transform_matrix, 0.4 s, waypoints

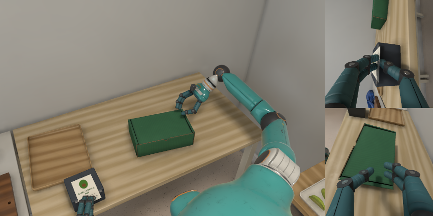R 541 -389 140, 30 64 -70, 95 -23 20, 21, tips 0 -20 145, 12 19 147, -12 19 147. L 458 148 75, 72 -67 -18, -20 5 -98, 0, tips 0 7 145, 12 -7 146, -12 -9 147. Base. Camera -105 351 1028, 54 -51 -67, -67 -74 3
right matrix: 0.032 0.954 0.299 0.541 0.730 -0.227 0.645 -0.389 0.683 0.197 -0.703 0.140; gripper: 0.021; thumb: 0.000 -0.020 0.145; index: 0.012 0.019 0.147; middle: -0.012 0.019 0.147
left matrix: -0.663 -0.204 0.720 0.458 -0.741 0.050 -0.669 0.148 0.101 -0.978 -0.184 0.075; gripper: 0.000; thumb: 0.000 0.007 0.145; index: 0.012 -0.007 0.146; middle: -0.012 -0.009 0.147
base: 0.000 0.000 0.000

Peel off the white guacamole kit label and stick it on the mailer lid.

right matrix: 0.032 0.954 0.299 0.541 0.730 -0.227 0.645 -0.389 0.683 0.198 -0.703 0.140; gripper: 0.022; thumb: 0.000 -0.020 0.146
left matrix: -0.660 -0.234 0.714 0.454 -0.742 0.054 -0.668 0.149 0.118 -0.971 -0.210 0.080; thumb: 0.000 -0.001 0.140; index: 0.012 -0.001 0.143; middle: -0.012 -0.001 0.143
